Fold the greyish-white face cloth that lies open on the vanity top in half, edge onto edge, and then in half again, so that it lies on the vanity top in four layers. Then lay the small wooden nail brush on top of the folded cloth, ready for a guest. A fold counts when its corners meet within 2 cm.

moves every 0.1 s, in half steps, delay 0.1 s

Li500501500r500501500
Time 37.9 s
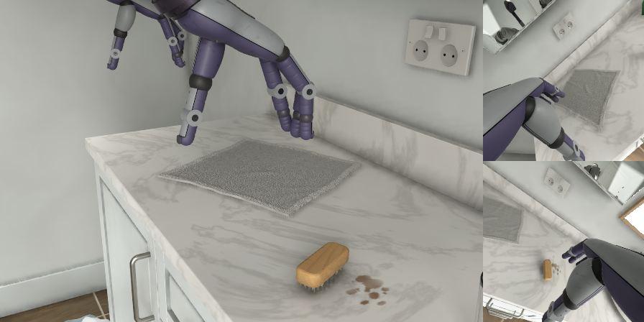C520 R499544383499600499594501535106t516488636i528615637m505616638r482616634 L455542489500600501407500464106t517512636i528385637m506384638r482384634

R502506512500498500500t500506501i499494501m500494500r501494500 L502506500500496500500t500494501i499506501m500506500r501506500
R507514529500496500500t500511501i499489501m500488500r501488500 L506514497500492500500t500489501i499511501m500512500r501512500
R513526555500492500500t500511501i499487500m500488500r501488500 L512526496500486500500t500488501i499513500m500512500r501512500
R519536576500488500500t500512500i499490500m500488500r501489500 L513538494500480500500t500488500i499511500m500512500r501512500
R523542589500484500500t500511500i499490500m500488500r501489500 L517548493500474500500t500489500i499510500m500512500r501512500
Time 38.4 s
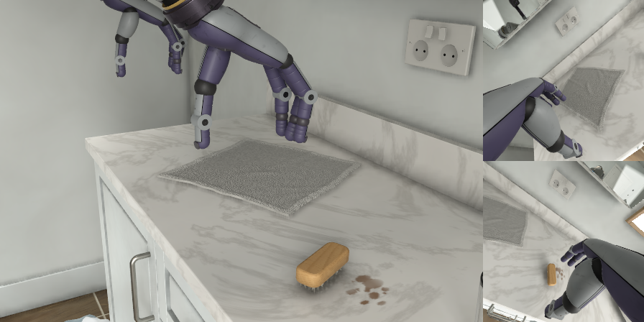C520 R501549394499600499591501541085t517500637i527601638m506603638r484603634 L457547488500600501411501455084t517499637i527399638m506397638r484398634

R524542595502484500500t500511500i499489500m500488500r501489500 L519552493500470500500t500489500i499512500m500512500r501512500
R524544597502484500500t500512500i499490500m500488500r501489500 L521556492498468500500t500488500i499511500m500512500r501512500
R524544595502484498500t500511500i499490500m500488500r501488500 L519554493498468500500t500489500i499511500m500512500r501512500
R524546595502484498500t500509500i499489500m500488500r501488500 L519554495500468500500t500491500i499512500m500512500r501512500
R524546595500484500500t500509500i499490500m500495500r500495500 L519550493500468500500t500491500i499505500m500505500r500505500
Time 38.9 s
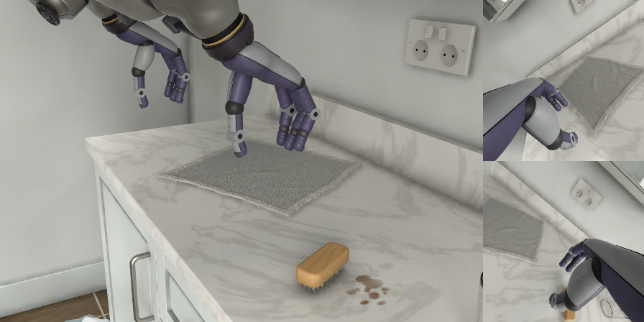C520 R508561420500600500584501554051t517517637i526585638m506584638r485585634 L462561486500600500427500431049t517482637i525416638m506417638r485417634

R524546595500484500500t500502500m500495500r500495500 L517548493500470500500t500498500i500505500m500505500r500504500
R523550591502484498500t500503500r500497500 L513544496500472500500t500497500
R521548578502488498500t500500499i500498500m500499500 L512546496500480500500i500503499m500501499
R517550564502492500500t500506499i500496499m500498499 L513552496t500490498i499506499m500503499
R512552549t500502500i500500499m500499500 L512558496t500498500i500501500m500501500
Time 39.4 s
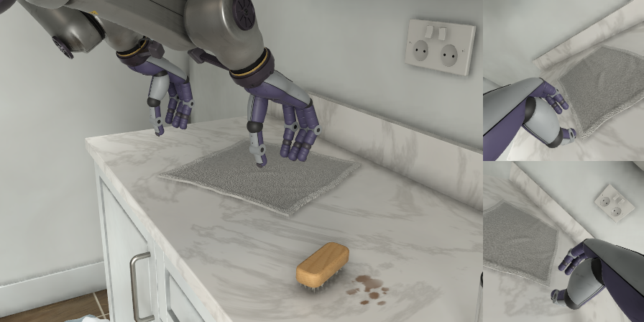C520 R513574442500600500577501564039t517523636i525578638m506579638r486580634 L466574485500600500443500418038t517476637i525423638m505421637r486420634

R511558541t500503500i500498500m500498500 L508560497i500499500m500500501
R508556533t500500501i500502500m500501500 L506554497
R506548525m500501500 L504542499m500499500
R505530515 L502526498
L500510500
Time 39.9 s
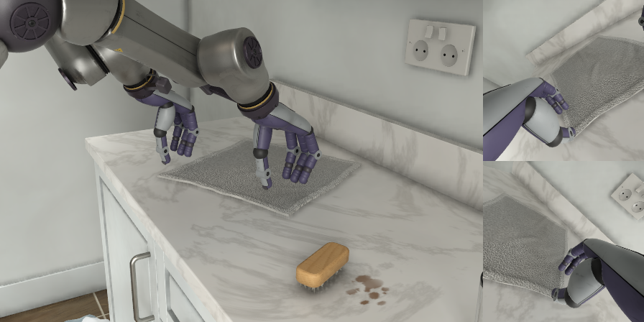C520 R515587451499600500577500564038t517524637i525578638m505579638r486580634 L468587484500600500443500418038t517476637i525422638m505421638r486420634

hold
hold
hold
R508506497 L503514504
R519514493 L506536509502498500500
R521526494500500498500 L508540509
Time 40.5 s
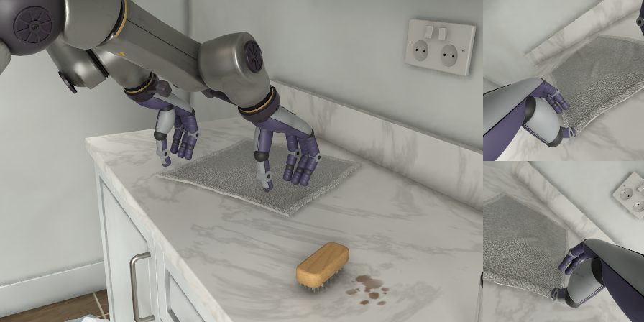C520 R516588450500600500577500564038t517524637i525579638m506579638r486580634 L468589485500600500443500418038t517476637i525422638m506421638r486420634

R510536496 L503524504
R502534500 L500512502
R500520500t500502499r500499500 L500508500t500498500i500499500r500501500
R500508500t500507499i500496500m500495500r501494500 L500508500t500494500i500504500m500505500r500505500
L500510500
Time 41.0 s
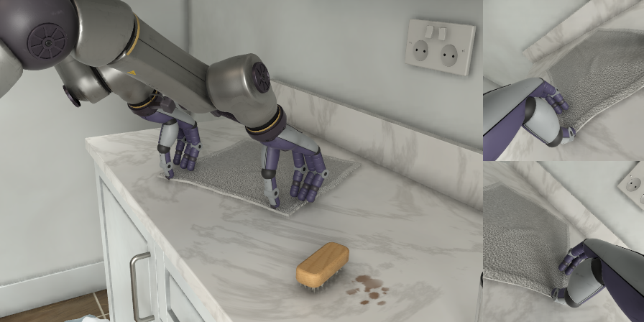C520 R518595450501600500577499564037t517526637i525578638m505579638r486579634 L469594486501600501443501418037t516475637i525422638m506422637r486421634

R500502500t500504500m500495500r501494500 Lt500494499r500505500
R500506500t500503500i500496500m500495500r501494500 L498508498t500494499i500504500m500504500r500505500
R500510500t500503500i500496500m500495500r501494500 Lm500504500r500505500
R500510500m500495500r501494500 Lt500497500i500504500r500505500
R500512500t500504500i500496500m500495500r501494500 L500508500t500497500i500504500m500504500r500505500
